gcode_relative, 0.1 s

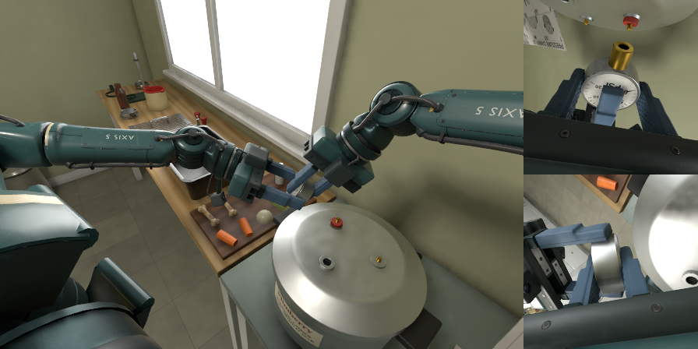R 420 182 1116, -24 53 -81, 34 -74 -58, 24. L 418 186 1119, 40 -85 -35, 91 42 1, 59. Base. Head 35 38. Camera 101 49 1419, 65 45 -61, 57 -82 0

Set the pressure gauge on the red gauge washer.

T1 G91 G1 X0.0 Y0.0 Z0.0 A0.0 B0.0 C0.0 S13.7
T2 G91 G1 X0.0 Y0.0 Z0.0 A0.0 B0.0 C0.0 S77.9
